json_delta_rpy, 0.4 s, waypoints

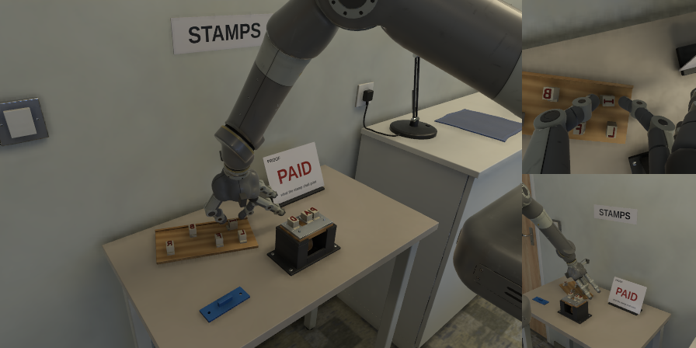R 682 192 51, 33 -13 -93, -28 -96 3, 31, tips 0 -28 176, 30 125 157, 0 26 179, -30 124 157. Base. Camera 0 613 599, 71 -53 -47, -59 -81 2

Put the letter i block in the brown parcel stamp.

{"arm": {"position": {"x": 0.3, "y": 0.1, "z": -11.6}, "rotation": {"roll": 0.1, "pitch": -0.1, "yaw": 0.0}, "thumb": {"thumb_x": 0.0, "thumb_y": 0.2, "thumb_z": -0.1}, "index": {"index_x": 0.0, "index_y": 0.4, "index_z": 0.0}, "middle": {"middle_x": 0.0, "middle_y": -0.7, "middle_z": 0.0}, "ring": {"ring_x": 0.0, "ring_y": -0.1, "ring_z": 0.5}}}
